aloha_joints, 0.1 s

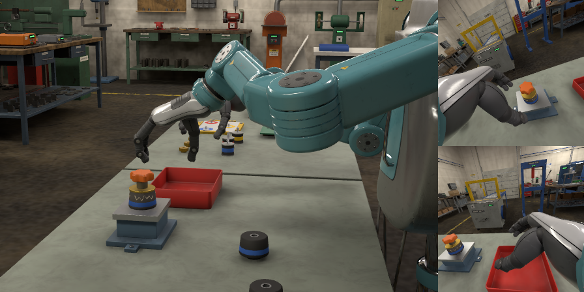R joints 22 18 -9 110 38 -61 45, 550 -138 168, 23 73 -64, 97 -20 11, 71, tips 15 4 124, 21 90 126, 4 90 125. L joints 73 41 -73 112 35 -79 93, 549 140 178, 16 -27 -95, -95 -32 -7, 72, tips 15 -3 125, 21 -90 125, 4 -90 125. Torso joints 365. Base. Camera 240 1224 459, 19 -96 -23, -98 -19 1
[1.272, 0.714, -1.278, 1.950, 0.609, -1.378, 1.616, 0.75, 0.015, -0.003, 0.125, 0.021, -0.090, 0.125, 0.004, -0.090, 0.125, 0.390, 0.323, -0.159, 1.927, 0.670, -1.066, 0.780, 0.74, 0.015, 0.004, 0.124, 0.021, 0.090, 0.126, 0.004, 0.090, 0.125, 0.365, 0.000, 0.000, 0.000]

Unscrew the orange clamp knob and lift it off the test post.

[1.350, 0.539, -1.304, 1.748, 0.644, -1.532, 1.578, 0.75, 0.015, -0.004, 0.124, 0.021, -0.090, 0.125, 0.004, -0.091, 0.125, 0.498, 0.234, -0.230, 1.761, 0.636, -1.044, 0.783, 0.74, 0.015, 0.003, 0.124, 0.021, 0.090, 0.126, 0.004, 0.090, 0.125, 0.365, 0.000, 0.000, 0.000]
